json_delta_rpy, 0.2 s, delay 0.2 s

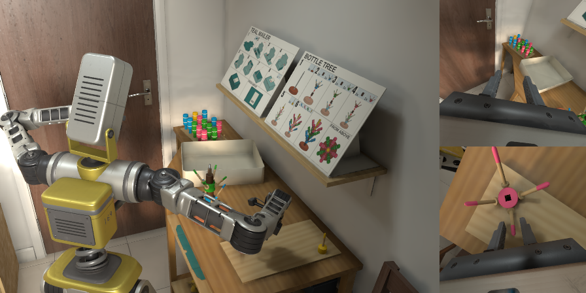R 218 -494 70, 5 29 -96, 99 -17 0, 30. L 462 142 377, 88 -12 -46, -13 -99 0, 46. Base. Camera -888 -609 1047, 86 20 -47, 24 -97 1

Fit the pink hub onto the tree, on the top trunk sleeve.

{"right": {"position": {"x": 0.1, "y": 0.0, "z": 0.6}, "grip": 0.00}}
